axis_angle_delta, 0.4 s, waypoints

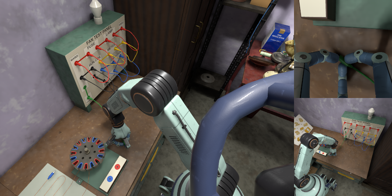R 378 -53 2, -31 17 -94, 83 -44 -35, 12, tips 0 -17 132, 11 6 132, -11 5 132. Base. Camera 140 236 852, 26 -58 -77, -88 -46 5

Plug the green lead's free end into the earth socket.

position: 0.0 0.0 1.1; rotation: -0.04 -0.73 -0.68 1.8; gripper: 0.0; thumb: 0.0 0.3 -0.1; index: -0.5 -0.2 -0.2; middle: 0.5 -0.2 -0.3
